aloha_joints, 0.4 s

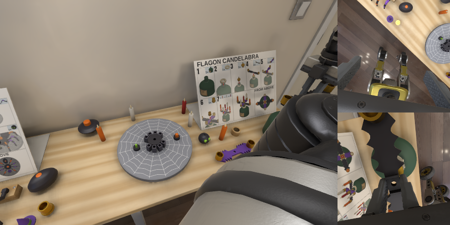R joints 94 124 -87 68 -94 95 -119, 43 -729 996, 0 0 -100, -89 46 0, 22. L joints 151 11 -122 72 -31 99 -132, 399 64 1299, 0 0 -100, 0 -100 0, 110. Torso joints 437. Base. Head -48 41. Camera 96 -63 1318, 50 -56 -66, -74 -67 0
[2.638, 0.201, -2.130, 1.258, -0.534, 1.731, -2.309, 1.00, 1.637, 2.168, -1.518, 1.193, -1.646, 1.656, -2.077, 0.20, 0.437, 0.000, 0.000, 0.000, -0.837, 0.719]

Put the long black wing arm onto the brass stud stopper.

[2.638, 0.202, -2.130, 1.259, -0.534, 1.731, -2.309, 1.00, 1.637, 2.097, -1.568, 1.071, -1.610, 1.684, -2.123, 0.12, 0.437, 0.000, 0.000, 0.000, -0.837, 0.719]
